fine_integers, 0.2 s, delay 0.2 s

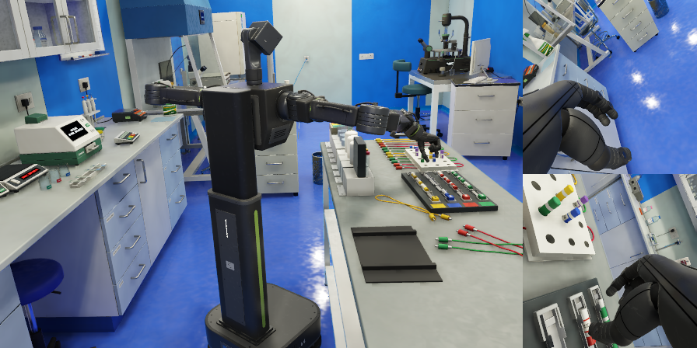R 416 -570 91, 1 -35 -94, 93 -34 13, 23, tips 13 15 104, 13 64 105, 6 37 62, -8 34 56, -18 33 50. L 281 532 135, 0 1 -100, -67 -74 0, 36, tips 13 -15 105, 20 -64 105, 6 -64 105, -8 -34 55, -18 -33 50. Base. Camera -1220 -1184 614, 69 64 -32, 66 -75 -6
41602,-56957,9110,23349,15967,-2799,2340,1255,1452,10434,1286,6407,10512,557,3698,6237,-816,3387,5566,-1788,3284,4991,28054,53172,13511,-29252,11350,86,3591,1284,-1506,10472,1996,-6362,10548,568,-6350,10521,-815,-3432,5491,-1828,-3306,4969,0,0,0

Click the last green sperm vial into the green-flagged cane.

49869,-51309,9322,19638,17018,-5981,2325,1259,1463,10414,1285,6360,10533,558,3699,6248,-824,3389,5512,-1744,3299,4925,28082,53192,13471,-29261,11355,65,3589,1265,-1513,10490,1999,-6359,10550,566,-6436,10546,-815,-3433,5503,-1815,-3306,4973,-12,-9,-1
